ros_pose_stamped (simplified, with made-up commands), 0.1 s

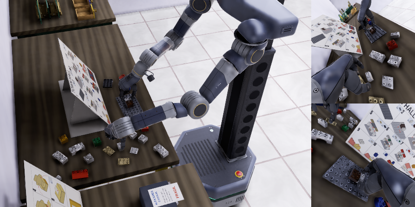R 499 -85 30, 1 1 -100, 100 5 1, 14, tips 15 27 124, 15 68 125, 6 45 63, -10 43 56, -22 42 51. L 614 181 48, 0 0 -100, -10 99 0, 33, tips 15 -14 124, 16 -79 125, 6 -44 74, -10 -40 66, -22 -39 60. Base. Camera 822 1189 1243, -25 -68 -69, -94 33 1
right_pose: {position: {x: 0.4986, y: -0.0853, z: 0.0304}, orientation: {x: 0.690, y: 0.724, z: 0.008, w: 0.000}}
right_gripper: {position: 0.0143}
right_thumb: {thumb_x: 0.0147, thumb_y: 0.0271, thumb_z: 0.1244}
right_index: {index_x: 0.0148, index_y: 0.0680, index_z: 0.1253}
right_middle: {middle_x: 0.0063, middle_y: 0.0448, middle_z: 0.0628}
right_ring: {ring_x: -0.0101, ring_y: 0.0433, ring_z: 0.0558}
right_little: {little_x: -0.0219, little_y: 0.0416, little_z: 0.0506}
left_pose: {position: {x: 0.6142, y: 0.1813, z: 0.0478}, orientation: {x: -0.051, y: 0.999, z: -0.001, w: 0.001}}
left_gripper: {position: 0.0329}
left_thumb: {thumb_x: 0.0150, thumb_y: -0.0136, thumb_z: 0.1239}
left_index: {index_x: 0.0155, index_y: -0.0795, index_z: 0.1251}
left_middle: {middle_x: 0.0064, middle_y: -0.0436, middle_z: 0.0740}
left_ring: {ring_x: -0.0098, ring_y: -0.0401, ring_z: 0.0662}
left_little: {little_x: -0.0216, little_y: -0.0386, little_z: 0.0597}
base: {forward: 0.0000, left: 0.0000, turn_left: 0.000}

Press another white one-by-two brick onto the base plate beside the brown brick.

right_pose: {position: {x: 0.4980, y: -0.0853, z: 0.0259}, orientation: {x: 0.690, y: 0.724, z: 0.008, w: 0.000}}
right_gripper: {position: 0.0000}
right_thumb: {thumb_x: 0.0158, thumb_y: 0.0461, thumb_z: 0.1184}
right_index: {index_x: 0.0178, index_y: 0.0491, index_z: 0.1194}
right_ring: {ring_x: -0.0102, ring_y: 0.0435, ring_z: 0.0557}
right_little: {little_x: -0.0215, little_y: 0.0416, little_z: 0.0505}
left_pose: {position: {x: 0.6154, y: 0.1815, z: 0.0320}, orientation: {x: -0.051, y: 0.999, z: -0.001, w: 0.001}}
left_gripper: {position: 0.0263}
left_thumb: {thumb_x: 0.0150, thumb_y: -0.0181, thumb_z: 0.1239}
left_index: {index_x: 0.0155, index_y: -0.0750, index_z: 0.1251}
left_middle: {middle_x: 0.0064, middle_y: -0.0431, middle_z: 0.0736}
left_ring: {ring_x: -0.0099, ring_y: -0.0401, ring_z: 0.0663}
left_little: {little_x: -0.0214, little_y: -0.0386, little_z: 0.0597}
